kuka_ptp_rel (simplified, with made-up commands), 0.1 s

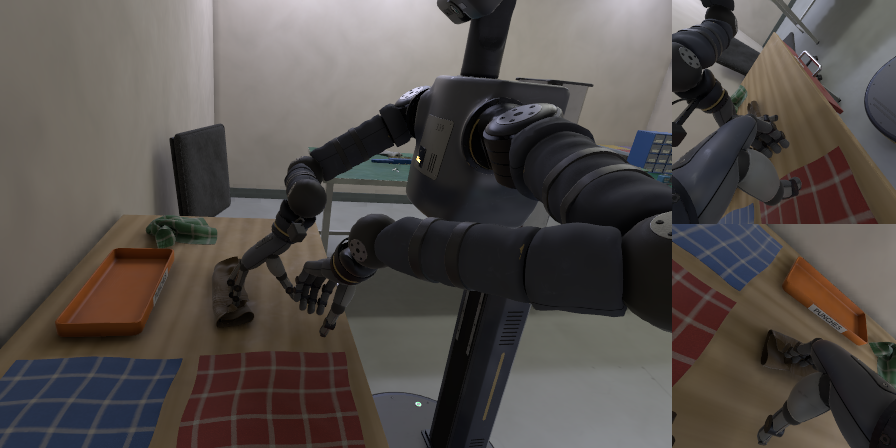R joints 56 9 -82 101 29 -99 90, 443 61 839, -17 2 -99, 98 -11 -17, 96, tips 15 -12 123, 20 106 124, 4 106 125, -13 107 121, -28 103 103. L joints 59 80 -87 136 75 -36 -38, 351 197 883, 26 0 -97, -7 100 -1, 44, tips 15 -17 124, 21 -76 125, 4 -76 125, -13 -76 122, -28 -79 109. Torso joints 699. Base. Camera 459 771 1279, -19 -91 -36, -98 16 9

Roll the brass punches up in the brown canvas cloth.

R: PTP_REL {A1 0.22, A2 -0.11, A3 0.37, A4 0.76, A5 0.31, A6 -0.96, A7 0.15}
L: GRIP(43.8)
